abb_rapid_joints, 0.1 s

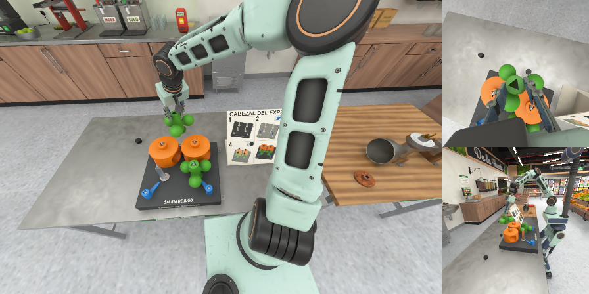R joints 23 32 66 104 -45 45 32, 531 260 239, 34 20 -92, 49 -87 -1, 43. Torso joints 373. Base. Camera -6 125 672, 60 -8 -80, -13 -99 0
MoveAbsJ [23.3,31.9,66.2,104.4,-45.0,44.9,32.4], vmax, fine, tool0;
g_MoveTo 42.7;
Set_torso [373.3];
Set_base [0.0,0.0,0.0];

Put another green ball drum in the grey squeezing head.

MoveAbsJ [29.0,25.1,73.6,111.7,-40.5,42.9,34.1], vmax, fine, tool0;
g_MoveTo 33.3;
